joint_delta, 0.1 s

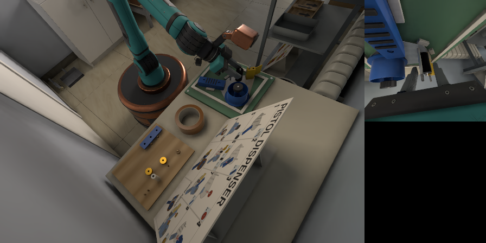R joints 8 -2 114 46 39 -69, 743 9 63, 61 38 -70, -52 85 0, 39. Camera 972 -441 605, -43 25 -87, 75 63 -19

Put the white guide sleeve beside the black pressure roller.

R508491471471531537500
